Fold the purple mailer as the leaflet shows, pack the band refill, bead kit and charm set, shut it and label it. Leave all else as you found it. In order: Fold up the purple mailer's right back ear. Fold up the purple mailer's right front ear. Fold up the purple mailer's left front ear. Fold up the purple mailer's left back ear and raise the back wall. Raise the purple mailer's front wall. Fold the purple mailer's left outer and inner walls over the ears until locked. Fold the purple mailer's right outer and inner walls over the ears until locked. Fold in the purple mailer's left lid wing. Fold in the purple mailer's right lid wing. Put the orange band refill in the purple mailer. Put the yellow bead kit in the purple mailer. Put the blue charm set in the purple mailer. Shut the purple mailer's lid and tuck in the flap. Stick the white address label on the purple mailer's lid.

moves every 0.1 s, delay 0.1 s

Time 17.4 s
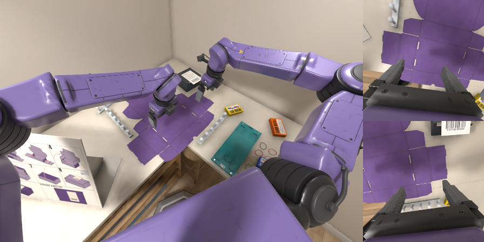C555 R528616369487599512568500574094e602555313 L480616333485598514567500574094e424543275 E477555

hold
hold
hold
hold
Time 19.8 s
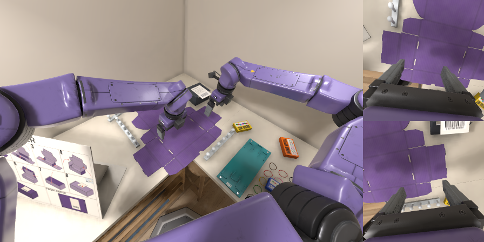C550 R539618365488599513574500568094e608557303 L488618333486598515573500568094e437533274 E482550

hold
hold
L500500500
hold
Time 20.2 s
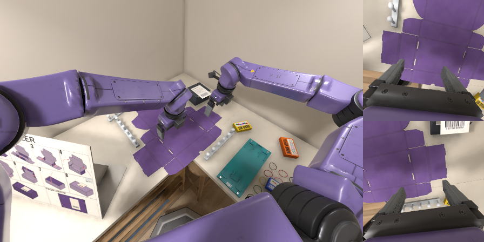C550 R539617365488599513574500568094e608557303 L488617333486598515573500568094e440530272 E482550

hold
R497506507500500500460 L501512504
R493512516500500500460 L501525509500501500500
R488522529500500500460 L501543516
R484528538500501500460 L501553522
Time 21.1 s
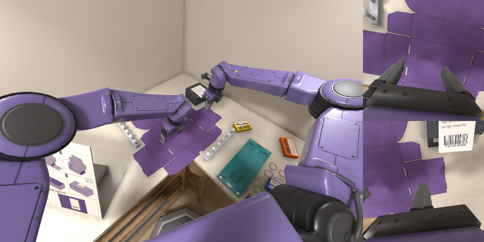C550 R532630381489599512574500567000e593558316 L489638341486598515574501567094e445545281 E482550

R483528537
R487523530
R492514519
hold
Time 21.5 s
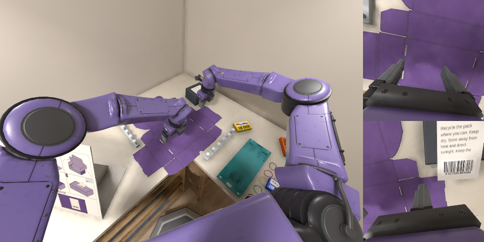C550 R527638392489599512574500567000e583563321 L489640342486598515575500567094e445546282 E482550

hold
hold
L500500500
hold
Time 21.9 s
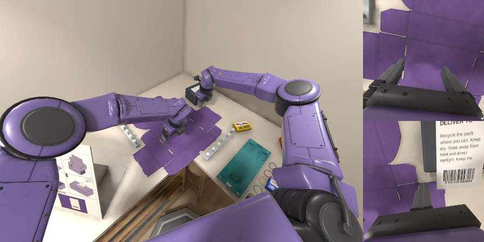C550 R526640395489599513574500567000e581564323 L489640342486598516575500567094e445546282 E482550

R498502503 L500505500
R493506507500501500500 L500514499e498510505
R489510511 L500521499e496516507
R486513514 L500522499e495518508
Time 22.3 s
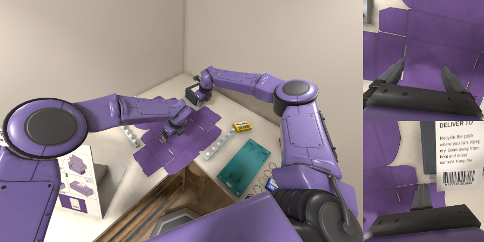C550 R525641396489598513575500567000e580565323 L489643342486598516575500567094e445547282 E482550

R488512513 L500518500e496515506
L500513500e498511504
L500508500e500506502
hold
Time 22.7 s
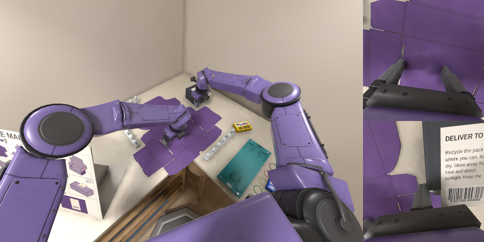C550 R522645400489599513575500566000e573568325 L490648342486598515575500567094e444552284 E482550

hold
R500501501
hold
hold
hold
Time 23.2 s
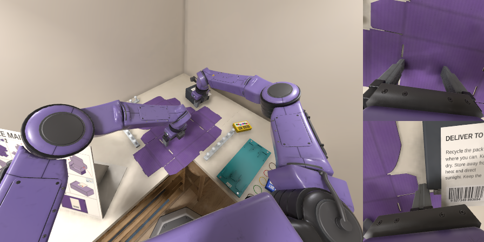C550 R522645400489598513575500566000e573568326 L489648342486598516575500567094e444553285 E482550

R500507501 L500507499
R499512503 L500510499
R499516502
R498514502
R498510500
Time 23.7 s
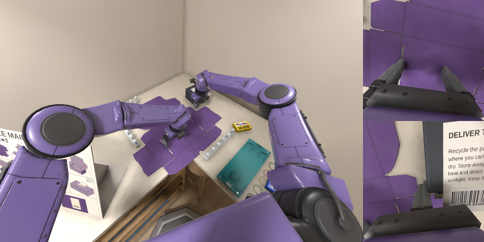C550 R522649401489599513575500566000e572570326 L489649343486598516575500567094e444553285 E482550

R496505499
R495502497
R494501496
R494496497499500501500
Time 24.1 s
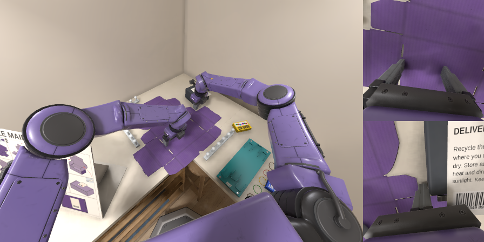C550 R520649400489598514575499566000e571570327 L489649343486598516575500567094e444553285 E482550

R496489498
R493481498
R489475497499500501500
R483472493498500502500
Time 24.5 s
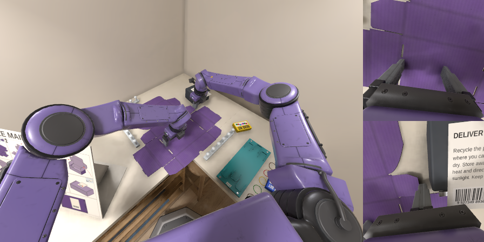C550 R519644399489598513575499566000e572568326 L489648343486598516574500567094e443553285 E482550

R476471489
R470475482498500502500
R465481477498500502500
R461493472
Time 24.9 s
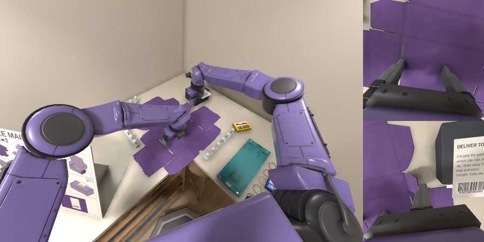C550 R511635394487598512575502566000e571563326 L489648343485598516574500568094e444553285 E482550

R463502472498500502500
R467512474498500502500
R472521477498500502500
R478529482498500502500
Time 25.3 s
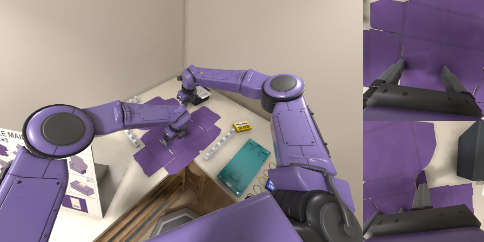C550 R500637385485598510575504566000e569562326 L489648343486598516574500567094e444553285 E482550

R483532487
R489531492
R494526496499500501500
R498517499
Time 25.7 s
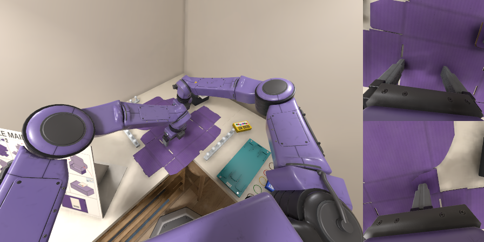C550 R496646381484598509575506566000e567566327 L489648343486598515574500568094e444553285 E482550

R500506501 L501510500
R503493503500500500500
R508479505500500499500
R525467502501500499500
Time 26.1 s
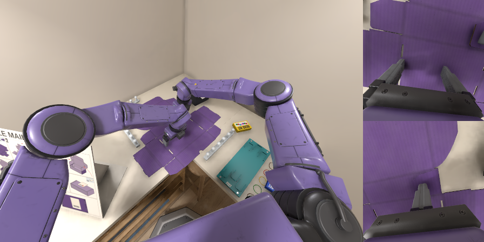C550 R496646381484598509575506566000e567567327 L489648343486598515574500568094e444553285 E482550

R543464497502500498500
R558476488502500497500
R564490483503500496500
R566503480502500496500
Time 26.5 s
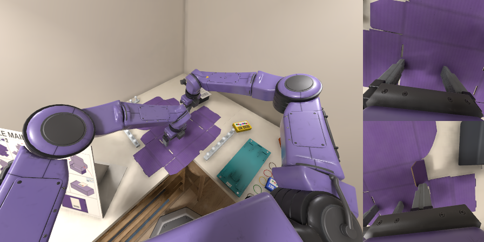C550 R509636379486598512575503566000e578560324 L489648343486598515574500568094e444553285 E482550

R567511479
R567515481
R567517482
R564519483
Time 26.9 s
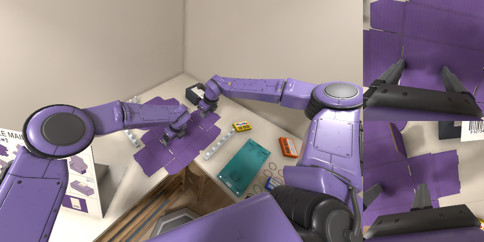C550 R531638372488598514575500566000e597560314 L489648343486598515574500568094e444553285 E482550

R560521483
R548524485
R534524487
R518521493
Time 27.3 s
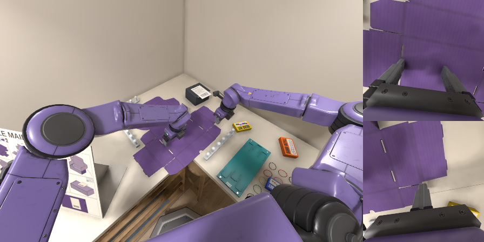C550 R550645367488598514575500566000e611566303 L489648343486598516574500568094e444553285 E482550

R507516496
R500510499
R497505498
R495502498
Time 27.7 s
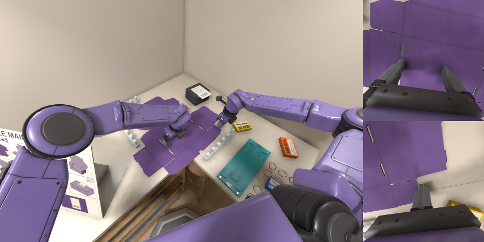C550 R553649365489598513575500566000e614568300 L489648343486598515574500568094e444553285 E482550

R495501497
R495496498
R495489497499500501500
R493481496
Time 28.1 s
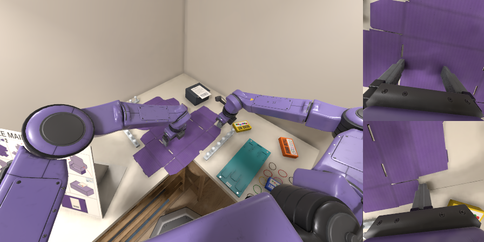C550 R552649364489598514575499566000e614568300 L489648343485598515574500567094e444553285 E482550

R490476493498500502500
R485473489
R479472484498500503500
R472476479498500503500
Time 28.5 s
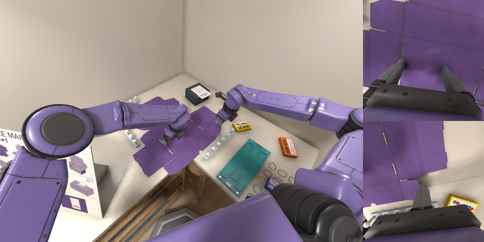C550 R550640362489599513575500566000e615567299 L489649343485598516574500567094e443553285 E482550

R466482474497500503500
R463494471
R464501472498500503500
R468512473
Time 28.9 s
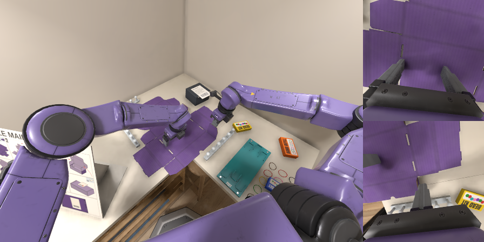C550 R540634353487599511575502566000e615565299 L489648343486598515574500567094e444553285 E482550

R471521476498500503500
R477529482
R483532487498500502500
R490530493
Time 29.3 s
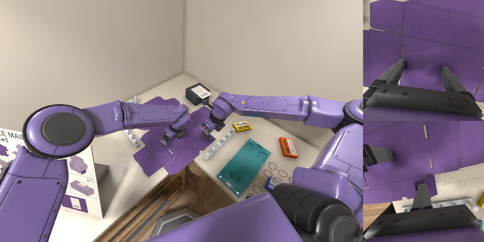C550 R530642344484598510575505566000e611564304 L489648343486598515574500567094e444553285 E482550

R495526497
R498517499
R500507501
R503493503
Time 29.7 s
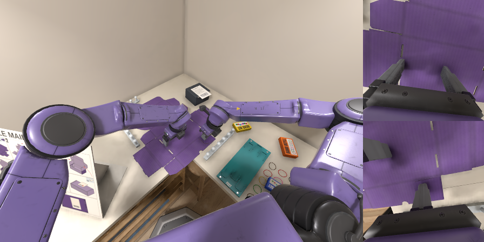C550 R529647344483598510575506566000e609565306 L489649343486598516574500567094e444553286 E482550

R505479508499500499500
R504467525500500499500
R502462542501500498500 L501509500
R504463547 L501502500
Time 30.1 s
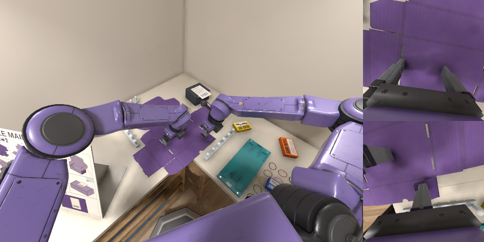C550 R530638349485598510575505566000e609562305 L489648343486598516574500567094e444553286 E482550

R507465540501500499500 L501495500
R508475524 L501493500
hold
R502495502
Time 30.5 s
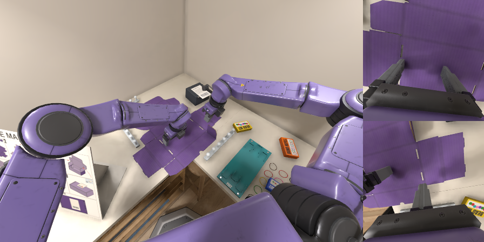C550 R532629358485598510575504566000e607559305 L490647342486598515574500567094e443552284 E482550

hold
hold
hold
hold
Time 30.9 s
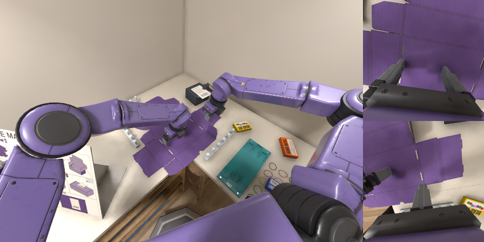C550 R532629359485598510575504566000e607559305 L490647342486598515575500567094e443551284 E482550

L498494491500500500460
R498501499 L495489482500500500460
R489501499502500500500 L491488464499500499460
R476501498504499501500 L488491449499500499460
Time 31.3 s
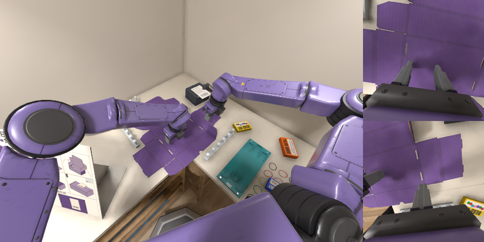C550 R531629359485598511575504566000e606558305 L488644337486598516575500567039e440547282 E482550

R460501498506499502500 L486495438498500499461
R448502497508499503500e474496520 L485496434e478469481
R441505497509499503500 L484498432498499499500e480472480
R442509495509499503500 L484498434
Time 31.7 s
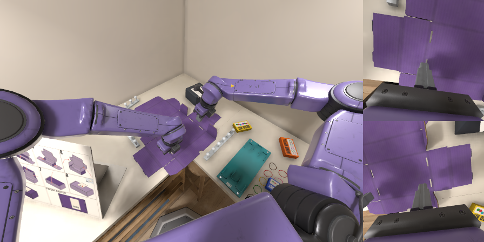C550 R519629358483597517574501567000e601557310 L485642319487598515575500567000e434539278 E482550

R454516494507499503500 L486498442498499499500
R470521493 L489498453
R485518495 L494499471
R495511497
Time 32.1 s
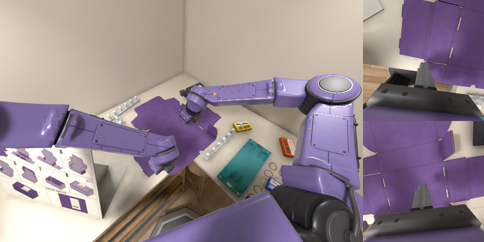C550 R505634356481595524574498568000e591556316 L480641301489598514574499567000e429532272 E482550

hold
hold
hold
R500508498500500500540 L500504498
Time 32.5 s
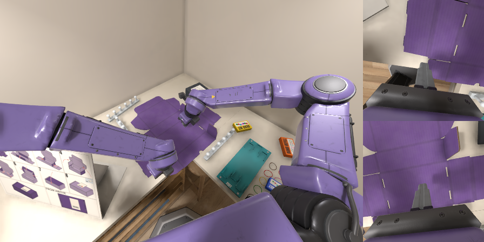C550 R504636356480595524574498568000e590557317 L480641299488598513574500567000e427531271 E482550

R500517497500500500540 L500507498
R500525497500500500540 L500511498
R500527499500500500540 L500512499
R500524500500500500540 L501513500
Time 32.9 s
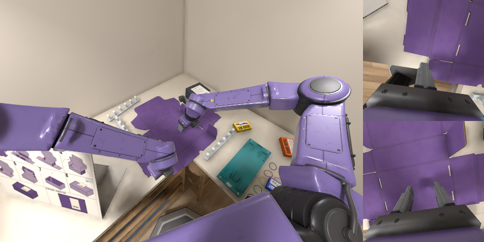C550 R504641355480595524574498568068e589559318 L480644298488598513574500567000e428531272 E482550

R500520500500500500514 L501513500
R500517500 L501513501
R500515500 L501512501
R500512500 L502508502
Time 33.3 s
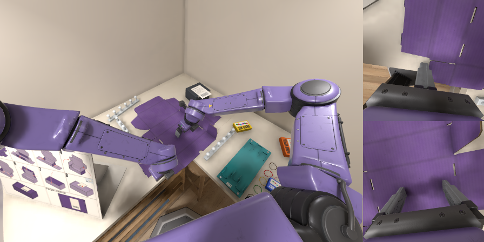C550 R504647355480595524573498568093e588562319 L480648298488598513574500567000e430534274 E482550

L503504504
L504502506
L506500507
L505495506
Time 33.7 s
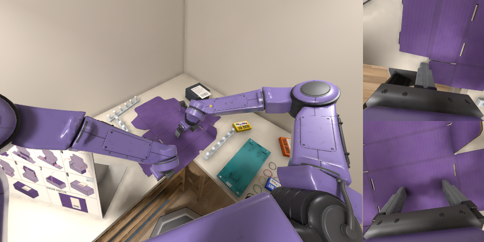C550 R504648356479595524574500568093e589563320 L481649300488598513574500567000e431535276 E482550

L504489505
L506480507501500499500
L508475509e496487491
L513471514502500498500e499488491
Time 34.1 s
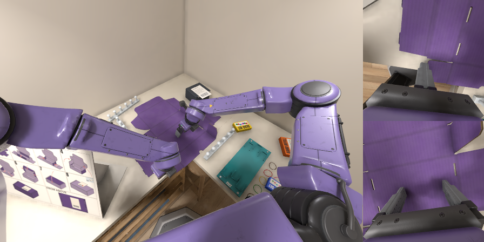C550 R504648356479595523573500568093e589562320 L482645300488598512574501568000e431534276 E482550

L518470520502500497500e502490493
L526474526
L531480531502500497500
L535491535
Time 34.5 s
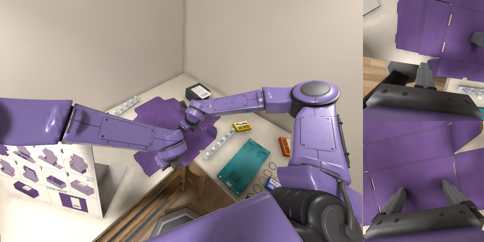C550 R504648356479595524573500568092e589563321 L488635306489598514574499568000e431531273 E482550

L534502535502500498500
L531511531
L527520526502500498500
L522528521502500498500
